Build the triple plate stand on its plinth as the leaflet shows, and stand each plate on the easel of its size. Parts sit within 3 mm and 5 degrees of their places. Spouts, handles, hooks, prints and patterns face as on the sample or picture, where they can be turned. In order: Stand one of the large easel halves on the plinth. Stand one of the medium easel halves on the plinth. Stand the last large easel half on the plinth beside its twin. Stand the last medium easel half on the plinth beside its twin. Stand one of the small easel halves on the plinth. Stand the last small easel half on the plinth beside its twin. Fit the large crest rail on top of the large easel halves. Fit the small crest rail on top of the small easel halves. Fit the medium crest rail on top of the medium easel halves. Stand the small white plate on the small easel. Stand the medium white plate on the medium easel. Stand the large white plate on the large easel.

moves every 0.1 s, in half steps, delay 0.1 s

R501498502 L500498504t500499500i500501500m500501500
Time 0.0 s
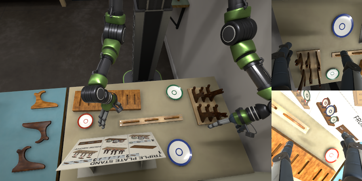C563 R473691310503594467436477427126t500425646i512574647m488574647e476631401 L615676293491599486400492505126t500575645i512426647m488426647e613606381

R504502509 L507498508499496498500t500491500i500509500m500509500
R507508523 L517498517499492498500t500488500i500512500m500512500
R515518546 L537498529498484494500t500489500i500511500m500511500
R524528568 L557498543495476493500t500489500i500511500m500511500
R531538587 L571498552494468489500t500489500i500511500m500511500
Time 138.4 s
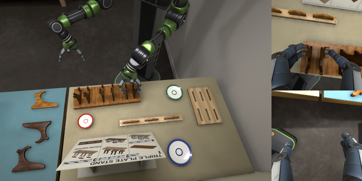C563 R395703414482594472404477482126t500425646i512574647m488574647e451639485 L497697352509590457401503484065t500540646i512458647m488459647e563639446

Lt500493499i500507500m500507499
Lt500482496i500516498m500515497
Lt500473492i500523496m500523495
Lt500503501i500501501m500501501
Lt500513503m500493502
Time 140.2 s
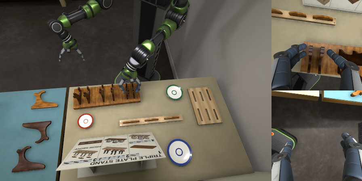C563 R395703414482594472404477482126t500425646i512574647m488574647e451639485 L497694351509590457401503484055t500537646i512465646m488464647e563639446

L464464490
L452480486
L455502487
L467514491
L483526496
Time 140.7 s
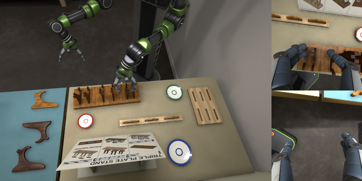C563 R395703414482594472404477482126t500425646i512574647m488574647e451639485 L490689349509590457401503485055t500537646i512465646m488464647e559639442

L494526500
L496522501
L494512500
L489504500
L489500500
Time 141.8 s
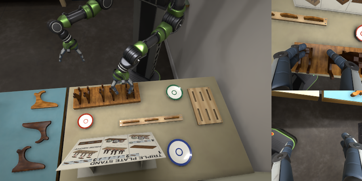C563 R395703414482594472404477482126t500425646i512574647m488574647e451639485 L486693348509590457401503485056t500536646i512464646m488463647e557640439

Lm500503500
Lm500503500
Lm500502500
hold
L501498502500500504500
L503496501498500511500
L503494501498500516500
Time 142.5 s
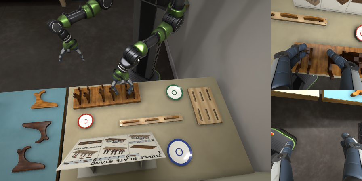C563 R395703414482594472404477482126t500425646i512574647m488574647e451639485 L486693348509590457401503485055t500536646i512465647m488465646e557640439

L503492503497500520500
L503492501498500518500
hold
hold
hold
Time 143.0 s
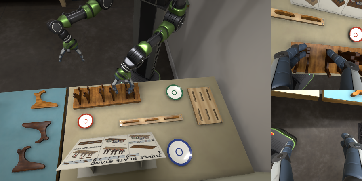C563 R395703414482594472404477482126t500425646i512574647m488574647e451639485 L486692348499590456402491485055t500537646i512465647m488465646e560639442

L501500502
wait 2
L503496503
L505492502
L505480502
L505468502m500501500
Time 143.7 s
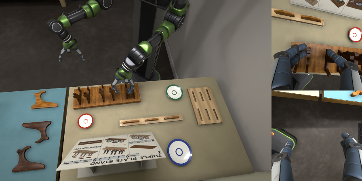C563 R395703414482594472404477482126t500425646i512574647m488574647e451639485 L487692348498590456402490485054t500536646i512465647m488465646e560639442

L517462506m500499500
L532466511
L553480516
L567492519
L575502523
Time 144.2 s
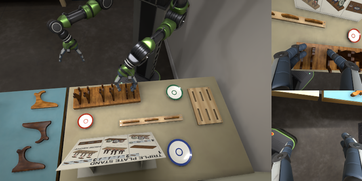C563 R395703414482594472404477482126t500425646i512574647m488574647e451639485 L492686350498590456402490485054t500537646i512465647m488465646e562639445

L575506523
L567512519
L555522515
L536530510
L519538506
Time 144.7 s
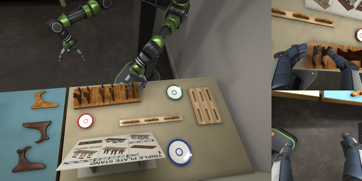C563 R395703414482594472404477482126t500425646i512574647m488574647e451639485 L505688354498590456402490485054t500537646i512465647m488465646e566637456

L508540503
L503538503
L505526502
L510514503
L511504502
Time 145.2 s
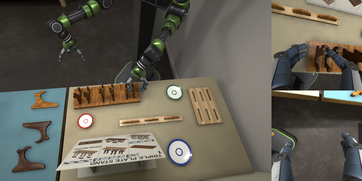C563 R395703414482594472404477482126t500425646i512574647m488574647e451639485 L507695354498590456402490485054t500537646i512465647m488465646e566637457

L512500504
L512498504
L514498503
hold
hold
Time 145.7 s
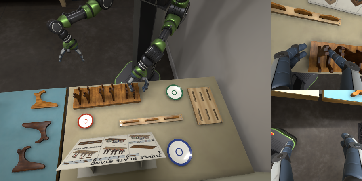C563 R395703414482594472404477482126t500425646i512574647m488574647e451639485 L509696354498590456402490485056t500538646i512465647m488465646e566636458

Lt500498499
hold
hold
Lt500499500
hold
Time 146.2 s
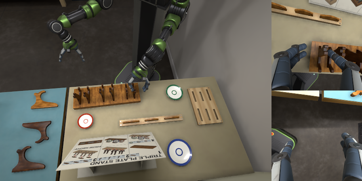C563 R395703414482594472404477482126t500425646i512574647m488574647e451639485 L509696355498590456402491485054t500536645i512465647m488465646e566636459

hold
L498498501
L496492500
L496476500
L498456501t500501500
L498428501
L494408502
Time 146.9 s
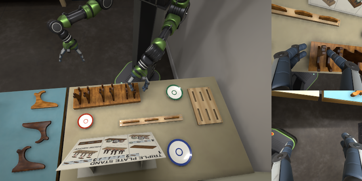C563 R395703414482594472404477482126t500425646i512574647m488574647e451639485 L509693354498590456402490485054t500536645i512465647m488465646e566636458

L470408499
L440424493
L410452489
L390474486
L381488485
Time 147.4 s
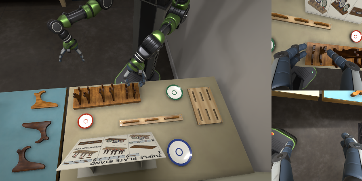C563 R395703414482594472404477482126t500425646i512574647m488574647e451639485 L501677353498590456402491485054t500536645i512465647m488465646e566638453

L379492486
L386496488
L400504491
L431518494
L463532497
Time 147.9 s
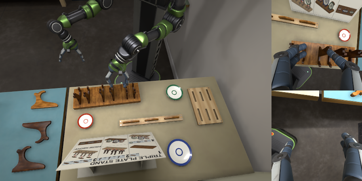C563 R395703414482594472404477482126t500425646i512574647m488574647e451639485 L478676350499590456402491485054t500536645i512465647m488465646e557640438

L487540501
L501540502
L507528502
L510514503
L511504502
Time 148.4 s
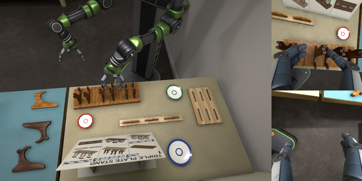C563 R395703414482594472404477482126t500425646i512574647m488574647e451639485 L473683350498590456402491485054t500536645i512465647m488465646e554640436

L512500504
L514500503
L514500503
Lt500499500
L507498502
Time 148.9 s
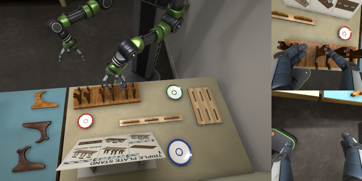C563 R395703414482594472404477482126t500425646i512574647m488574647e451639485 L475684350498590456402491485055t500537645i512465647m488465646e556640437

hold
Lt500498500
hold
hold
Lt500498501
hold
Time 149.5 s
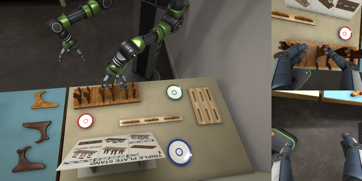C563 R395703414482594472404477482126t500425646i512574647m488574647e451639485 L476684350498590456402491485054t500536646i512465647m488465646e556640437

hold
Lt500499500
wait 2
L500498500
L498494501t500499499
L496480501t500500499
L501466502
L519458504
L541460506498500501500t500501500
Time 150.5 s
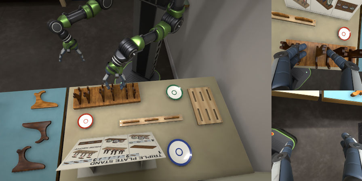C563 R395703414482594472404477482126t500425646i512574647m488574647e451639485 L475681350498590456402490485054t500536645i512465647m488465646e556640437

L569478508498500505500
L590498506498500511500
L602518504496500519500
L603530501497498525500
L590538500496498523500
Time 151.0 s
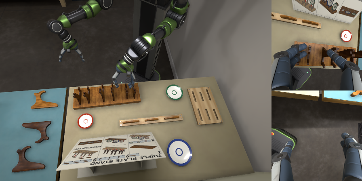C563 R395703414482594472404477482126t500425646i512574647m488574647e451639485 L490679351492589455402484486054t500536645i512465647m488465646e562639446

L570540499496498519500
L542542499
L522542500
L507540502
L503536503500500500500
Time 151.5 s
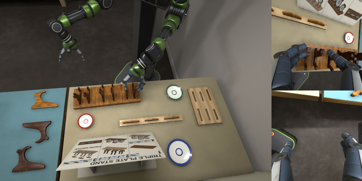C563 R395703414482594472404477482126t500425646i512574647m488574647e451639485 L500687350483587453405474485054t500536645i512465647m488465646e565637456

L499526503
L496512501
L494504500
L492500501
hold
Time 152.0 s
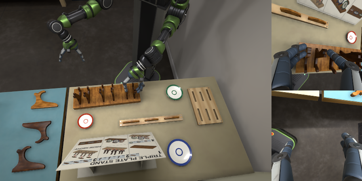C563 R395703414482594472404477482126t500425646i512574647m488574647e451639485 L500691350483587454405474485054t500536645i512465647m488465646e565637456

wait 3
Lm500501500
hold
hold
L500498500m500502500
L498498501
hold
L496500501
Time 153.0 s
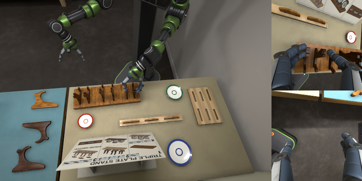C563 R395703414482594472404477482126t500425646i512574647m488574647e451639485 L499691350484587454405474485055t500536645i512465647m488464646e565637455

L498500501
hold
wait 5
L503496501
L507490502
L511470494
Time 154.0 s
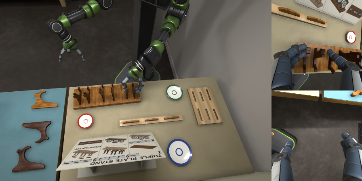C563 R395703414482594472404477482126t500425646i512574647m488574647e451639485 L498691350484587454405474485054t500536645i512465647m488464647e565637455

L514454486
L511458485m500500501
Lm500499500
hold
hold
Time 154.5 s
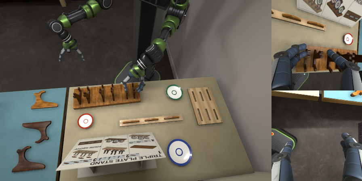C563 R395703414482594472404477482126t500425646i512574647m488574647e451639485 L500685348483587454405474485054t500536645i512465647m488465647e564637455

L501498502
hold
L501488502t500492500i500508500m500508500
L500472500497502499500t500488500i500512500m500512500
L501452497490508491500t500488500i500512500m500512500
L500436494478516483500t500495500i500504500m500504500
L501436491468526472500t500492498i500507499m500507499
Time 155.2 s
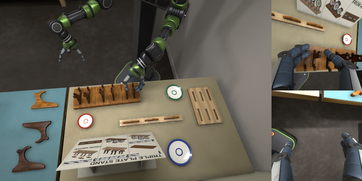C563 R395703414482594472404477482126t500425646i512574647m488574647e451639485 L500681348484587453404475486035t500526645i512475647m488474647e564637454

L499450487460532464500t500497500i500503500m500503500
L499468485455536459500t500496500i500504500m500505500
L501486485454536458500t500492498i500507498m500507498
L501496485451538456500t500499500i500502500m500502500
L501504485451538456500t500494499i500505499m500505499
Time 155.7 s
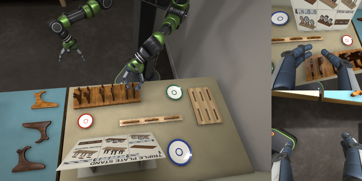C563 R395703414482594472404477482126t500425646i512574647m488574647e451639485 L500672345491574434401498511021t500519645i512481646m488481646e565637454

L501510485451538456500t500503502i500498501m500498501
L501514485454538458500
L502514482454538458500t500504501
L502516482454540458500
L502514482454540458500
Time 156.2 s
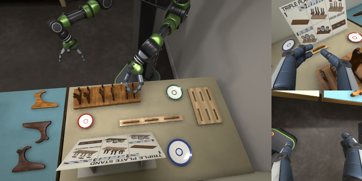C563 R395703414482594472404477482126t500425646i512574647m488574647e451639485 L500673341491554416409530529020t500519645i512482646m488482646e567637456

L502516484456540457500
L504514483456542457500
L504514481458542456500
L504514481458544456500
L504514481460544457500
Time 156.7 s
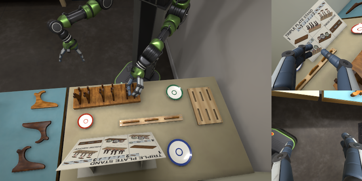C563 R395703414482594472404477482126t500425646i512574647m488574647e451639485 L500676336477529407436568537022t500520645i512481646m488481646e566637456

L504514481460544457500
L505512479462544457500
L505514479461546455500
L505512479461546455500
L503512480463546454500
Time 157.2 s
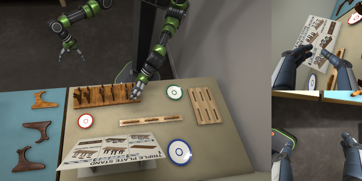C563 R395703414482594472404477482126t500425646i512574647m488574647e451639485 L500678332455514412471591529022t500520645i512481646m488481646e563638455

L503512480463546454500
L503510480465548453500
L505512479467548453500
L504510477468548455500
L504510477468548455500
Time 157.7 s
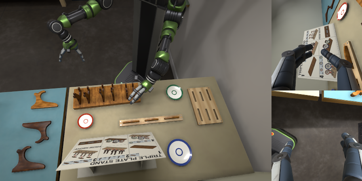C563 R395703414482594472404477482126t500425646i512574647m488574647e451639485 L500681328434511426505599510022t500520645i512481646m488481646e558639449

L502510478470548454500
L502508478470550454500
L503510480471550453500
L502508478472550455500
L502508478472552455500
